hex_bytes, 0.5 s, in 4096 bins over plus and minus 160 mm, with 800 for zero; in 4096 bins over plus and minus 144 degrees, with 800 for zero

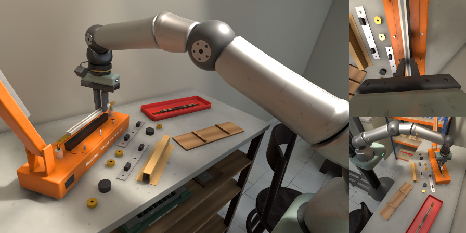R -206 339 677, 1 100 0, -97 1 24, 13. Base. Camera 465, 6 45 89, 99 -13 0

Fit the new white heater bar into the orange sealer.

82B83F820802805806FFF800800800
